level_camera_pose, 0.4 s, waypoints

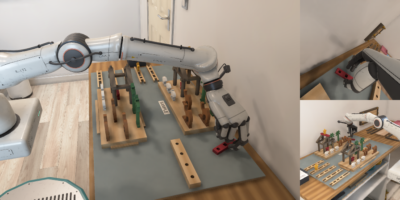R 270 576 630, -1 100 0, 58 1 -82, 40, tips 21 36 176, 34 97 178, 9 97 178, -14 57 94, -30 55 84. Base. Camera 630, -1 54 84, 100 1 0
R568644408499600500558501418040t500500500i500500500m500500500r500500500l500500500 B500500500

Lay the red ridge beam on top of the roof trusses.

R567649408500600500558500418040
